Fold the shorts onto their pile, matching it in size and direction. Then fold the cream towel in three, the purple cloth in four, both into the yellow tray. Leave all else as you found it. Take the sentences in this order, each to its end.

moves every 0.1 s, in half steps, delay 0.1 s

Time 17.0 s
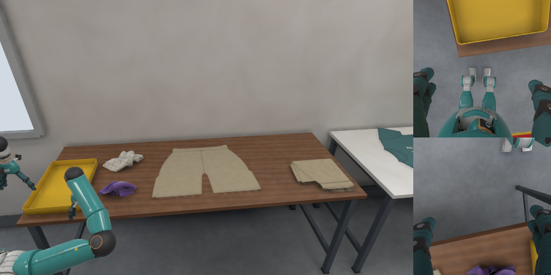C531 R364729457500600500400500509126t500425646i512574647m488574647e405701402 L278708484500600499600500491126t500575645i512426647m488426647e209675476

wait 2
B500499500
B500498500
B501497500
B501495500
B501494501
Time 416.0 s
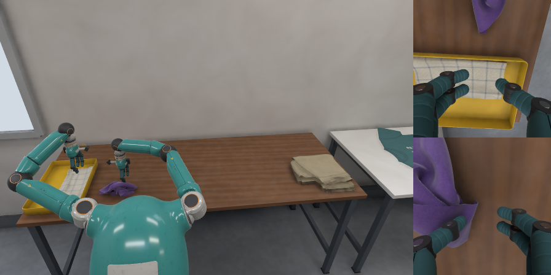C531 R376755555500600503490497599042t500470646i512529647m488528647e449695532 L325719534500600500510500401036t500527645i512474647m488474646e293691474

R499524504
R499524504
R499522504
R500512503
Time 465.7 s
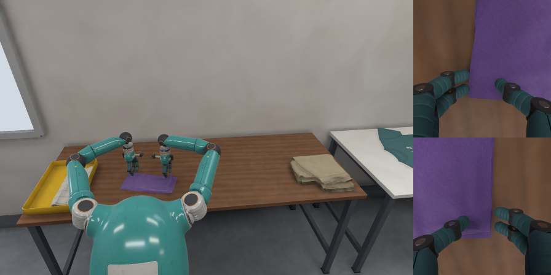C531 R436757568500600500509500600034t500474646i512525647m488525647e505696537 L384759576507600494491494401035t500526645i512475646m488475647e331703523

hold
hold
R501476499 L499476501500500503500
R501452499 L499452501
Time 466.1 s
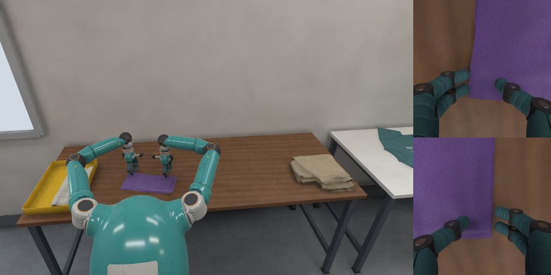C531 R437757568500600499509501600034t500474646i512525647m488525647e505696537 L384759576507600494491494401035t500526645i512475646m488475647e331703523

R503444497 L500442497503500503500
R505450494 L498446493504500504500
R514454491 L492446488505500507500
R519456488 L488448481505502507500
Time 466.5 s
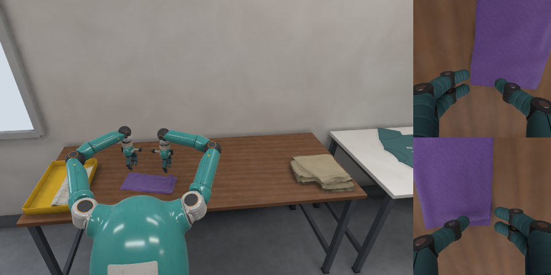C531 R438745567500600500509500600034t500474646i512525647m488525647e505692536 L383747576504600496491497400035t500526645i512475646m488475647e332698522

R525458485 L482450472505500507500
R526464480500500500500 L480456471506500505500
R516478488 L488474481
L495490493
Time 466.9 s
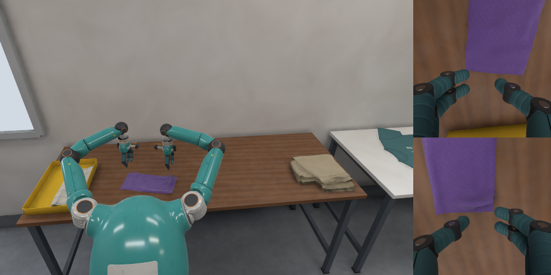C531 R443737564500600500509500600034t500474646i512525647m488525647e510688533 L380737570500600501491501400035t500526645i512475646m488475647e328692519

R501502501500500500500 L500500500499500501500
hold
R500500500 L500500500
R499500499500498500500t500496500i500504500m500504500 L500500503500498500500t500505500i500496500m500495500
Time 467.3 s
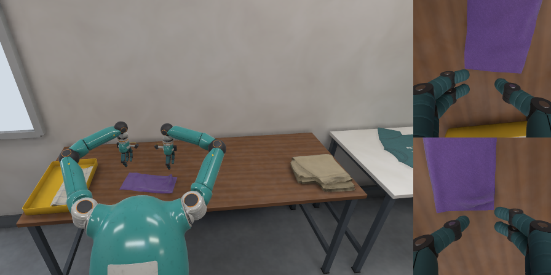C531 R443737564500600500509500600034t500474646i512525647m488525647e511688532 L379737570499600500491500400035t500526645i512475646m488475647e327692518

R497500486500488500500t500492500i500508500m500508500 L503500508500488500500t500508500i500492500m500492500e510494504
R495500473500476500500t500493500e504494496 L508500515500476500500e514494505
R492500468500470500500e503492494 L512500516500470500500i500496500e517494508
R490500466500470500500 L512500516501470499500
